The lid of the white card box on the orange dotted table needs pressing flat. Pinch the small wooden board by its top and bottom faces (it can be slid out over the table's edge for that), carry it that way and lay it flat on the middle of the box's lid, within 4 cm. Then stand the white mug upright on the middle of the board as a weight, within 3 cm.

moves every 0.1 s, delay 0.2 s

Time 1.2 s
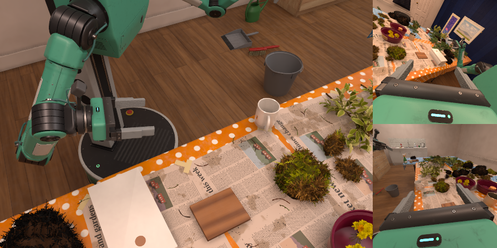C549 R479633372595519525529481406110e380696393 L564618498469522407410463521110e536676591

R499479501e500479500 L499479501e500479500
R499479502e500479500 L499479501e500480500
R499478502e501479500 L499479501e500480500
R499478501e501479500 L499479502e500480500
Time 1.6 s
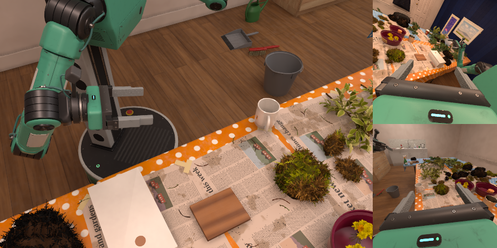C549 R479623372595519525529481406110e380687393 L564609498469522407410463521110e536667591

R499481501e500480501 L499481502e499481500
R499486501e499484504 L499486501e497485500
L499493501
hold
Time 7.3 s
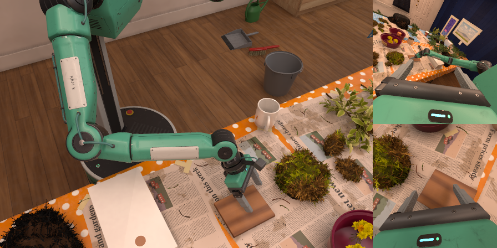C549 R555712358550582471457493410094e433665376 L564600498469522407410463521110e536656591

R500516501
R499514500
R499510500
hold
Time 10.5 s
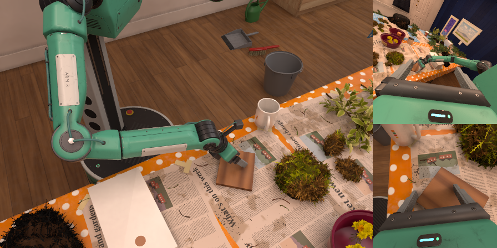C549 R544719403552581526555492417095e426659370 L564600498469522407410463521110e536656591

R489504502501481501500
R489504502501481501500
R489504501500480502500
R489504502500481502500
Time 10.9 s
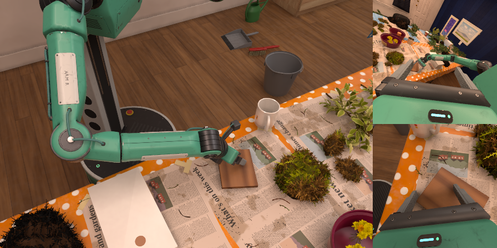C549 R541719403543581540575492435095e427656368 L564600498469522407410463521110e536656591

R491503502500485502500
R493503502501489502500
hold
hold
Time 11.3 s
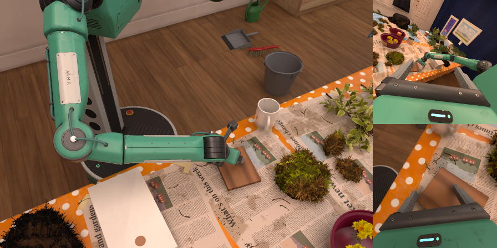C549 R538719403532582548588492454095e429655368 L564600498469522407410463521110e536656591

R497504502
R497504502500499501500
hold
hold
R495504502500496502500
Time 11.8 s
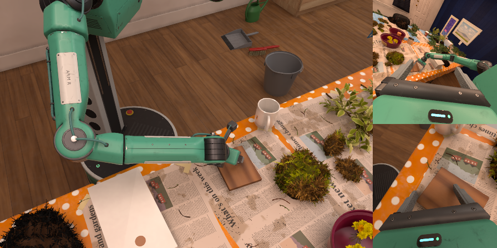C549 R538719403532581549590491456095e430655368 L564600498469522407410463521110e536656591

R493504502500493502500
R490504502500488503500
R487504503500484503500
R486505504501485503500
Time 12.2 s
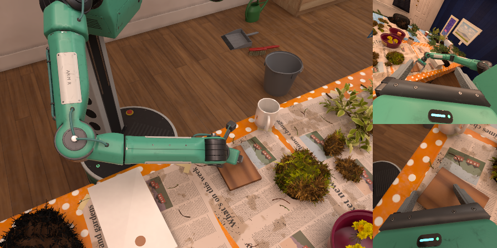C549 R536719403528581551592492462095e430655368 L564600498469522407410463521110e536656592

R487505506501487503500
R485505511500488504500
R483504516500489504500
R480504521501492505500
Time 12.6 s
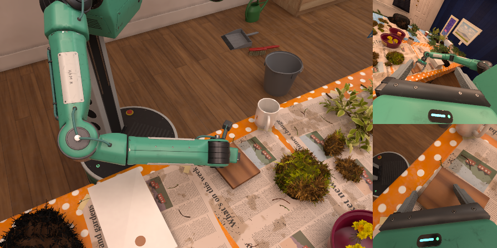C549 R532719404517582555598492481095e432655368 L564600498469522407410463521110e536656591

R478504524501496506500
R477504525
R477504525500499504500
R477505525
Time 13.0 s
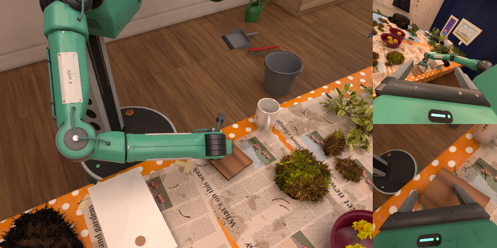C549 R525719412510582557599496489094e431655368 L564600498469522407410463521110e536656591

R478505525
R478505524
R479505523
R483505518
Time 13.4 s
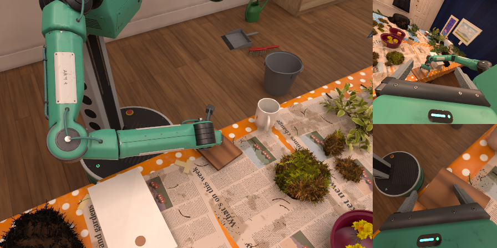C549 R518719422510582557599496489094e425654367 L564600498469522407410463521110e536656591

R488505512
R492505507
hold
hold
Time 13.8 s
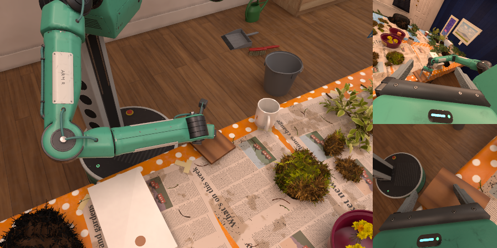C549 R513719427510582557599496489095e422654367 L564600498469522407410463521110e536656591

R495498503
R495489504
R498477508502502501500
R500470513504505499500
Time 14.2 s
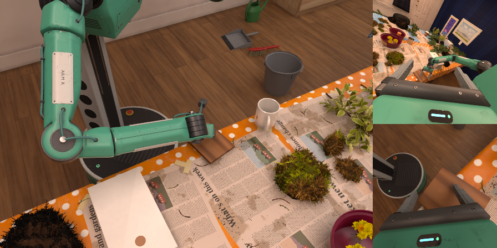C549 R512718428508582557599497490094e422654366 L564600498469522407410463521110e536656591

R500474521508510498500
R501482528511514496500
R502487531512515495500
R502489531512515495494
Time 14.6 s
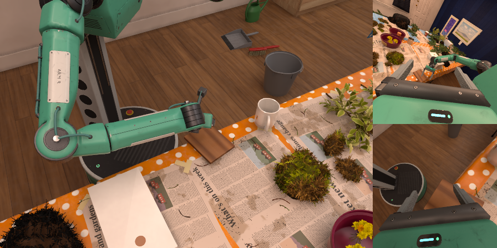C549 R512708435516576562598497478094e419651365 L564600498469522407410463521110e536656592

R503491528512516495500
R502492526512516495490
R502493523513516495500
R502494520513515496490
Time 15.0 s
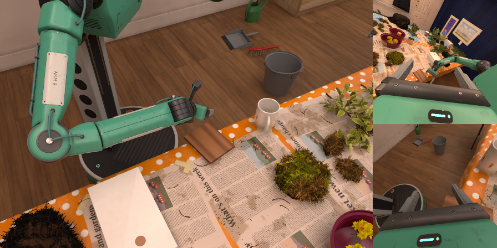C549 R514704447537563568589496455081e413654367 L564600498469522407410463521110e536656592

R502496517514515496500
R502497515514515496491
R502498512514515497500
R503498510514515497494
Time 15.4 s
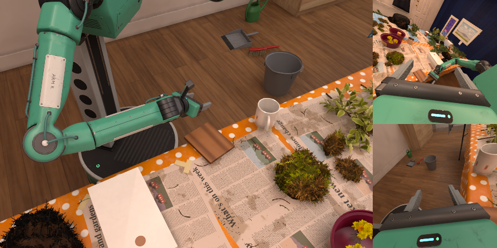C549 R515702456556546569577502436062e406659370 L564600498469522407410463521110e536656591

R503499509514514497500
R502499508514514498497
R502500506515514498500
R502501504515515497500
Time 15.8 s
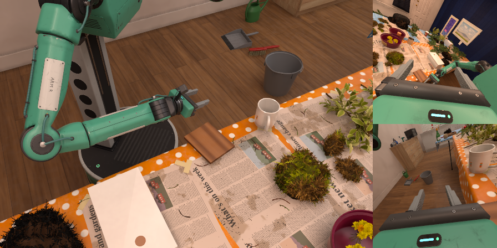C549 R517701460572529563561514422052e399667377 L564600498469522407410463521110e536656591

R502502502514515498500
R502502502515514498500
R502502500515514497500e499509511
R502503498514514498500
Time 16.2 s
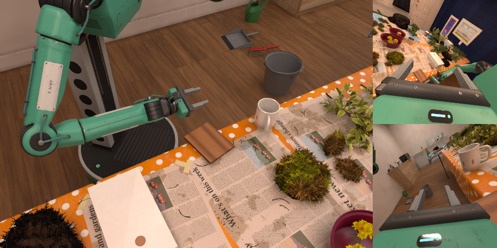C549 R518702461585514550544532416052e391677389 L564600498469522407410463521110e536656591

R501504499515514498500
R501504498515514497500
R501504497515514497500
R501505496515514498500
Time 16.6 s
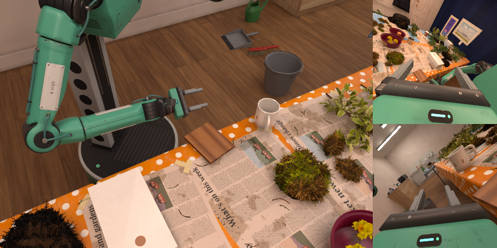C549 R519703460594501533528549418052e389681396 L564600498469522407410463521110e536656591

R501505496514514498500
R500505495514514497500
R500506495514514497500
R500507494514514497500
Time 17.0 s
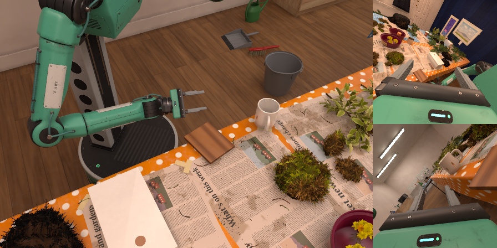C549 R520705459599493512513566426052e387687406 L564600498469522407410463521110e536656591

R500506494514515497500
R499507494514515497500
R499508494514515496500
R499508494514515496500
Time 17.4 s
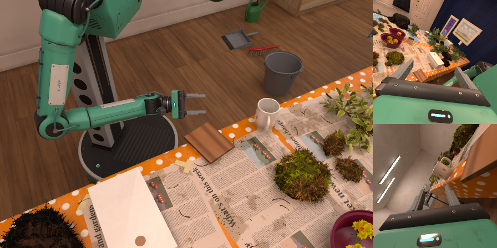C549 R520708456599488488502580441052e386692418 L564600498469522407410463521110e536656591

R498508494513515496500
R498508494513516496500
R498507494512516496500
R497508494512516496500
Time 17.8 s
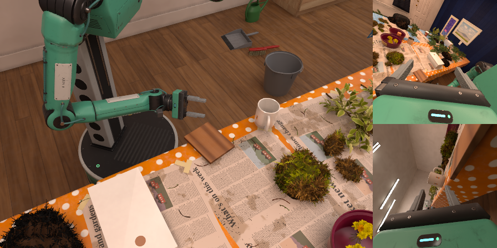C549 R520712453592487464496591458052e387697432 L564600498469522407410463521110e536656591

R497508495511516496500
R497508496511517496500
R497508496510518495500
R496508496510518495500
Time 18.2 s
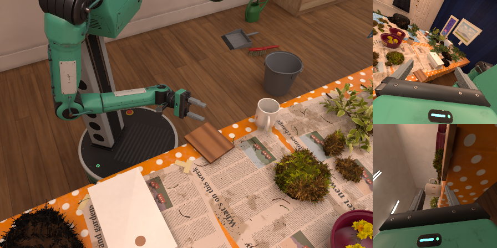C549 R519716451580490441494597476052e391700447 L564600498469522407410463521110e536656591

R496508496510517496500
R495508497509517496500
R495507498507515496500
R497505499506511497500
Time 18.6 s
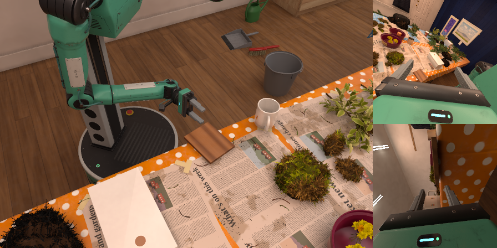C549 R518720449561496421497600493052e398701462 L564600498469522407410463521110e536656591

R498502499
hold
hold
hold
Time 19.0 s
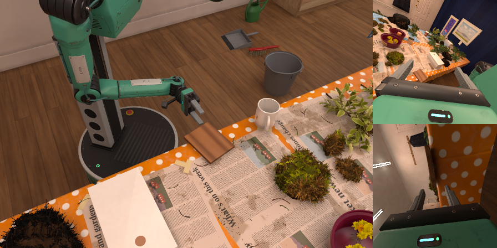C549 R517722449550500413500600500052e403701470 L564600498469522407410463521110e536656591

hold
hold
R499500499
R499500498
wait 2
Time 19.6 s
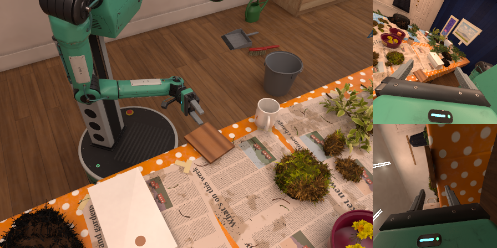C549 R517722449550500413500600500052e403701470 L564600498469522407410463521110e536656591

hold
R500499496
R501498492
R504497485
R506497480
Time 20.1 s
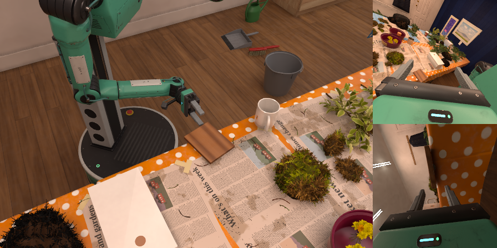C549 R517722447550500413500600500052e403701469 L564600498469522407410463521110e536656591

R508498478
R509499480
R508499485
R504499490
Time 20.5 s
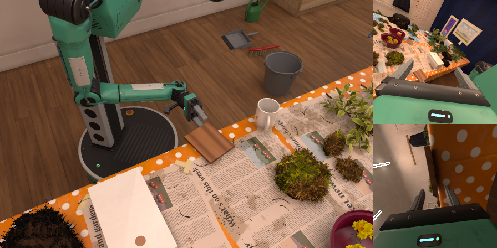C549 R521721439550500413500600499052e404702465 L564600498469522407410463521110e536656591

R501499495
hold
hold
R499499500500500500460
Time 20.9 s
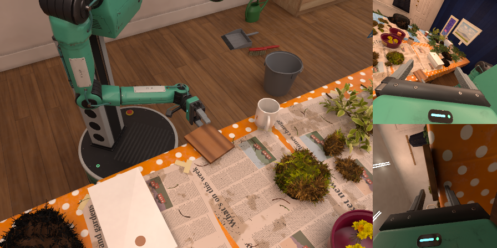C549 R523721436550500413500600500052e406702463 L564600498469522407410463521110e536656591

R499499500500500500460
R499499500500500499460
R499499500500500499471
hold
hold
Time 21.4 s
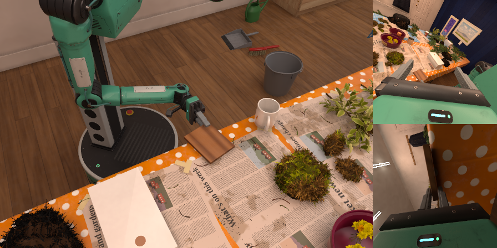C549 R523721436550500413500600500013e406702463 L564600498469522407410463521110e536656591

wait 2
R499495499
R499490499
R499481498500501500500
R497473495500502500500
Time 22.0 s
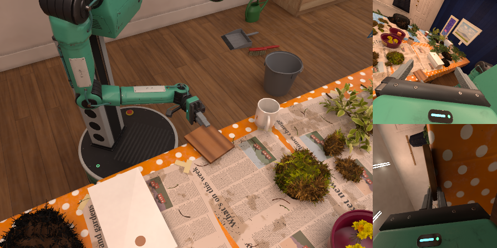C549 R523720436550500413500600500013e406702463 L564600498469522407410463521110e536656591

R492470484499507500500
R486471472499512500500
R483472464499516500500
R481474460500517500500
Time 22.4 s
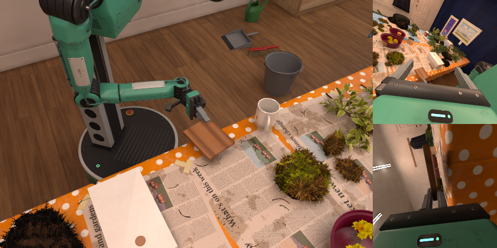C549 R521710433546500411500600500013e405702465 L564600498469522407410463521110e536656591

R480474459500518499500
R479474459499518500500
R479475459499518500500
R479477458499518500500
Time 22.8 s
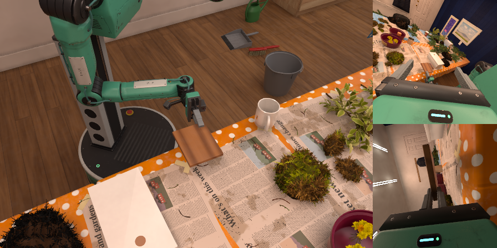C549 R514699416523500403500600500013e408702467 L564600498469522407410463521110e536656591

R479480456499518500500
R478484454500518500500
R477489453500517500500
R477493452499516500500
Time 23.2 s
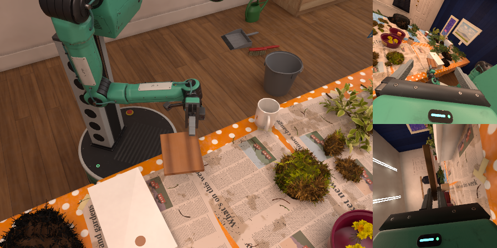C549 R505689397495500400500600500013e416702466 L564600498469522407410463521110e536656591

R477497452499516500500
R477500453500515500500
R479501456500514500500
R480501460500513500500
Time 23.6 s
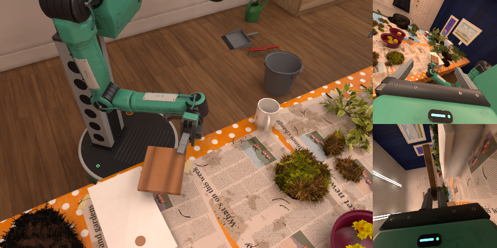C549 R495686376470500404500600500013e425703459 L564600498469522407410463521110e536656591

R484503466500510500500
R487506472500507500500
R488508476500505500500
R490508478500504500500
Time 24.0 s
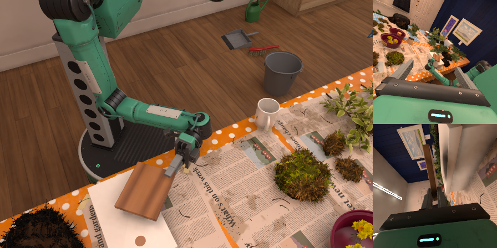C549 R487687359453500412500600500013e431702450 L564600498469522407410463521110e536656592

R492507484500503500500
R494504490
R497501496
R499500499499500501500
